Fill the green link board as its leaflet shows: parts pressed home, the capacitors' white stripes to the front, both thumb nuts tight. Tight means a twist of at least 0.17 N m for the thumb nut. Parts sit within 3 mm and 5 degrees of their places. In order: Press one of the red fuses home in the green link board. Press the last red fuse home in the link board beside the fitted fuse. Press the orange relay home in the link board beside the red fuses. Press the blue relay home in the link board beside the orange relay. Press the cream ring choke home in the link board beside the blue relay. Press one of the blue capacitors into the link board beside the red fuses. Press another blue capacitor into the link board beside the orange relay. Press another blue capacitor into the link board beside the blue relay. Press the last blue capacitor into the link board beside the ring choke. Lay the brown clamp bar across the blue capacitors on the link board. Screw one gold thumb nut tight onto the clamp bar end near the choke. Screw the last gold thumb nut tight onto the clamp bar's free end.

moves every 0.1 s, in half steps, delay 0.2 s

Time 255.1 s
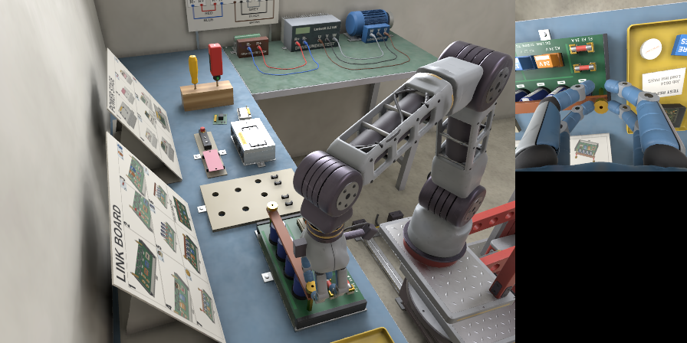C538 R528652359507600501513500401007t518487644i518510643m482517646r482483646e596576417

R490498487500620500500t500510494i500486492m500468483r500532483
R487498488500620502500t500503498i500495498m500476490r500523490
R487498490500620502500t500496501i500504502m500486495r500514495
R485500494500620500500t500490504i500513506m500496499r500504499
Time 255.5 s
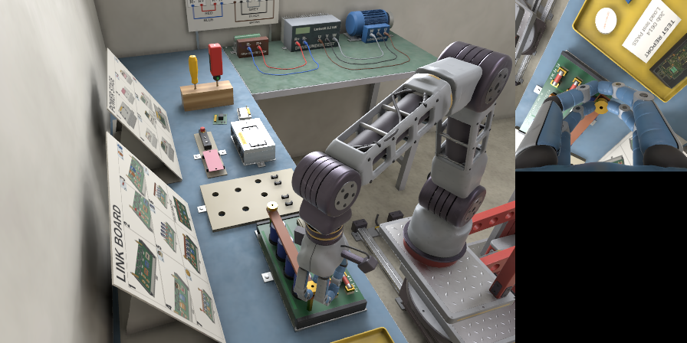C538 R527653356505600495427500431000t519492641i518502639m482516645r482484645e595576417

R484500498500620500500t500490504i500514506m500497499r500502500
R484500500500618500500t500501499i500499499m500485494r500514494
R483500504500618500500t500519491i500475486m500467483r500532483
R485502508500620500500t500530483i500462473m500455469r500544470
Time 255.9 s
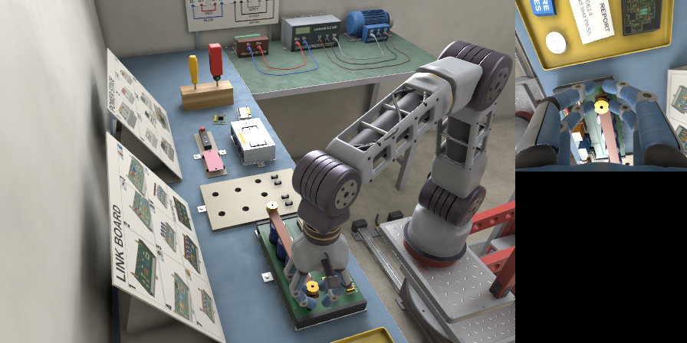C538 R524652355500600492400500498013t519483645i518512644m482518646r482482646e596576418

R487500510500620500500t500521487i500473480m500456470r500542471
R490500513500620500500t500513493i500483490m500464479r500535480
R492500515500620500500t500506497i500491496m500472486r500527487
R496500516500620500500t500499500i500500501m500481492r500519493
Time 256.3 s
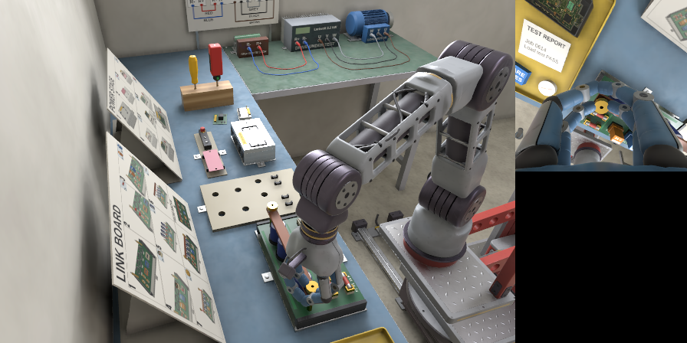C538 R520653356494600494438501579000t519492641i518502639m482516645r482484645e596576418

R500500516502620500500t500493502i500509504m500490497r500509497
R504500517502620500500t500489504i500516506m500497500r500502500
R506500515500604500500t500493502i500511504m500495498r500504498
R507500511500584500500t500511495i500487493m500475488r500523489
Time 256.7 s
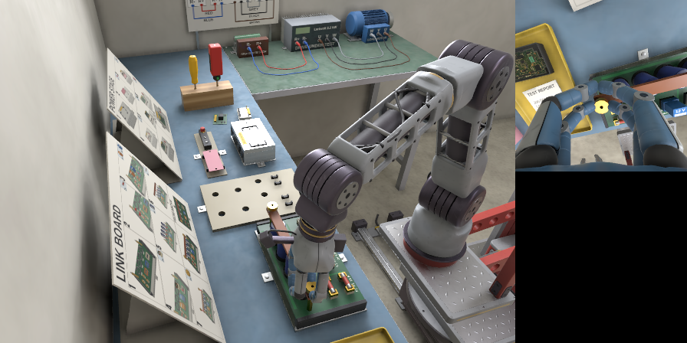C538 R519652360492600500517501599004t519487643i518507642m482518646r482483646e596576418

R505502507500552500500t500526486i500466478m500460475r500539476
R502500502500524500500t500527485i500464474m500456470r500544470
Rt500518489i500475482m500457471r500543471
Rt500512493i500483490m500464479r500536479
